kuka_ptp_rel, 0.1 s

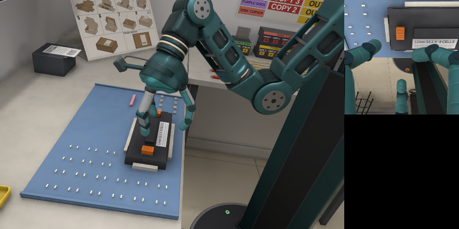R joints 36 19 115 32 -105 143, 435 -191 949, 0 0 -100, -96 -29 0, 67, tips 0 -43 156, 22 13 143, -49 28 153. Torso joints 699. Base. Camera 769 194 1296, -59 -60 -54, -77 62 14

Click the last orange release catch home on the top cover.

PTP_REL {A1 -0.04, A2 0.99, A3 1.66, A4 0.51, A5 -2.17, A6 1.56}
GRIP(108.0)
SET_thumb({thumb_x 0.0, thumb_y 0.1, thumb_z -1.1})
SET_index({index_x 3.3, index_y 1.2, index_z -1.1})
SET_middle({middle_x 1.1, middle_y -0.2, middle_z -0.2})
